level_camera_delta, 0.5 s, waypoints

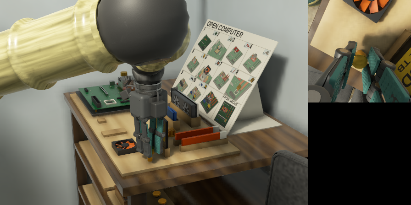R -18 492 1015, 0 100 0, 80 0 60, 21. Camera 544, 0 35 94, 100 1 0

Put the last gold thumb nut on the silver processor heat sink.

R497403528500485500479
